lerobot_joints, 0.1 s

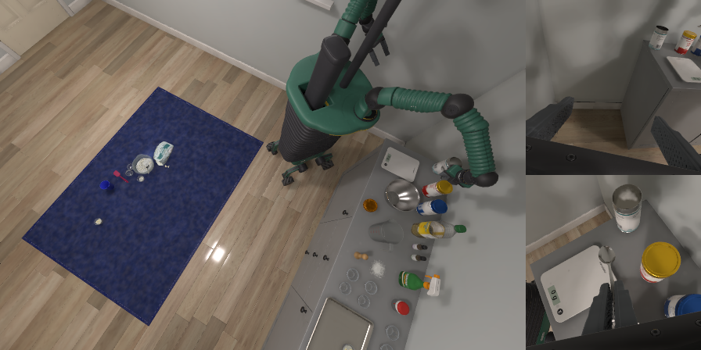R joints 68 45 -15 72 38 75 66, 287 -667 1046, 40 20 -89, 37 -93 -4, 6. L joints 39 30 14 133 73 54 21, 429 135 1020, 35 -77 -53, -91 -41 -1, 110. Torso joints 691. Base. Camera -751 -575 2012, 15 26 -95, 92 -38 4
{"right_j1.pos": 67.9, "right_j2.pos": 45.3, "right_j3.pos": -15.2, "right_j4.pos": 72.3, "right_j5.pos": 37.9, "right_j6.pos": 75.3, "right_j7.pos": 65.6, "right_grip.pos": 6, "left_j1.pos": 39.4, "left_j2.pos": 30.1, "left_j3.pos": 13.8, "left_j4.pos": 133.2, "left_j5.pos": 73.4, "left_j6.pos": 54.1, "left_j7.pos": 21.3, "left_grip.pos": 100, "t1.pos": 691.0, "forward.pos": 0.0, "left.pos": 0.0, "turn_left.pos": 0.0}

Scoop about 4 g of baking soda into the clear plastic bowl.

{"right_j1.pos": 68.3, "right_j2.pos": 44.4, "right_j3.pos": -15.3, "right_j4.pos": 73.5, "right_j5.pos": 38.0, "right_j6.pos": 75.0, "right_j7.pos": 64.8, "right_grip.pos": 0, "left_j1.pos": 39.9, "left_j2.pos": 29.7, "left_j3.pos": 13.5, "left_j4.pos": 133.8, "left_j5.pos": 73.2, "left_j6.pos": 54.6, "left_j7.pos": 20.8, "left_grip.pos": 100, "t1.pos": 690.9, "forward.pos": 43.5, "left.pos": -17.0, "turn_left.pos": 4.6}
